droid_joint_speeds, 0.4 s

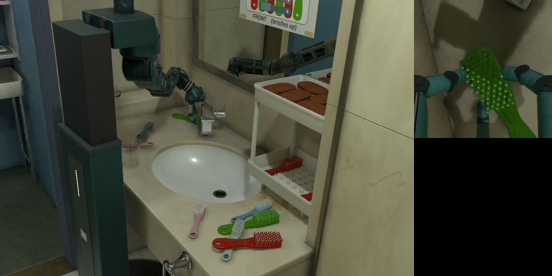R joints -44 55 34 -55 -87 -91, 575 303 25, 18 -18 -97, -71 65 -25, 52, tips 0 -33 151, 32 19 152, -29 17 151. Torso joints 605. Base. Camera -636 -1215 855, 57 69 -43, 78 -63 3

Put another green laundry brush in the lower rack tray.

[0.05, -0.07, 0.62, 0.08, -0.29, -0.37, 0.75, 0.000, -0.004, 0.002, 0.000, 0.000, 0.000, -0.001, 0.004, 0.002, 0.000, 0.000, 0.000, 0.000]
